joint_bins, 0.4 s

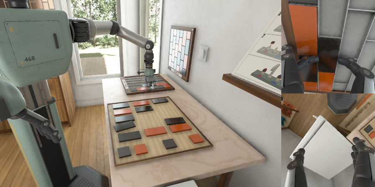R joints -36 134 44 116 -72 30 61, 469 -290 290, 0 0 -100, 0 100 0, 126, tips 0 -75 145, 23 74 147, 0 74 147, -23 74 147. L joints 84 104 -110 85 -63 5 25, 246 702 21, 2 -2 -100, -70 72 -3, 46, tips 0 33 130, 23 -96 135, 0 -31 131, -23 -102 129. Torso joints 792. Base. Camera 782 -355 520, -45 78 -44, 87 50 0

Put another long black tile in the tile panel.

128 128 128 128 128 128 128 255 128 128 128 128 128 128 128 128 128 128 128 128 129 134 145 138 111 123 130 100 128 128 128 128 126 126 128 129 128 128 128 128 128 128 128 128
